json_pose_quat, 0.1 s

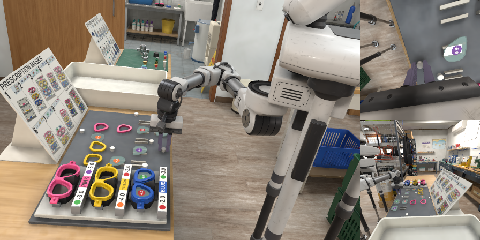R 547 42 30, 0 0 -100, 93 37 0, 17. Base. Camera 252 901 619, 25 -85 -46, -94 -33 11
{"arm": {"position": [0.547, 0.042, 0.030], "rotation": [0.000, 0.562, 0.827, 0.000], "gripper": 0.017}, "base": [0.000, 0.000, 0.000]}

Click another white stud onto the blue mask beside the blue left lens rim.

{"arm": {"position": [0.546, 0.050, 0.052], "gripper": 0.009}}
